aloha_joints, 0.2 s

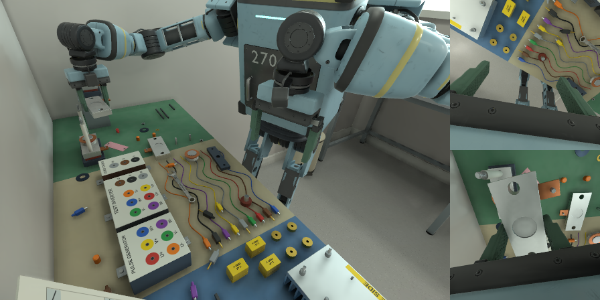R joints 63 55 -41 86 67 -105 121, 488 -440 196, 0 -1 -100, -98 20 0, 56. L joints 95 44 -78 117 -90 99 -107, 393 179 268, 0 0 -100, 0 -100 0, 110. Torso joints 505. Base. Camera 791 340 529, -66 -50 -56, -63 78 4
[1.656, 0.764, -1.362, 2.044, -1.572, 1.727, -1.868, 1.00, 1.102, 0.954, -0.713, 1.502, 1.171, -1.825, 2.110, 0.51, 0.505, 0.000, 0.000, 0.000]

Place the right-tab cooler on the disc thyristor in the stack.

[1.655, 0.765, -1.362, 2.045, -1.572, 1.727, -1.868, 1.00, 1.128, 0.952, -0.706, 1.447, 1.164, -1.837, 2.172, 0.42, 0.505, 0.000, 0.000, 0.000]
